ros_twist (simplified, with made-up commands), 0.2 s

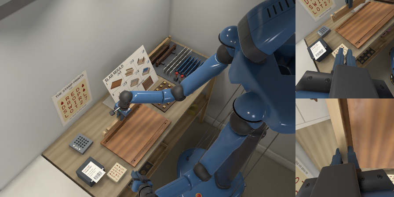R 666 -101 114, 20 -5 -98, -80 57 -19, 18. L 554 307 194, 39 -79 -48, -88 -15 -46, 10. Base. Camera 496 893 1580, 0 -62 -79, -100 -2 2

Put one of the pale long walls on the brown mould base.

right_twist: {linear: {x: 0.005, y: 0.010, z: -0.131}, angular: {x: -0.11, y: 0.42, z: -0.06}}
right_gripper: {position: 0.000}
left_twist: {linear: {x: 0.000, y: 0.000, z: 0.000}, angular: {x: 0.00, y: 0.00, z: 0.00}}
left_gripper: {position: 0.010}
cmd_vel: {linear: {x: 0.000, y: 0.000}, angular: {z: 0.00}}
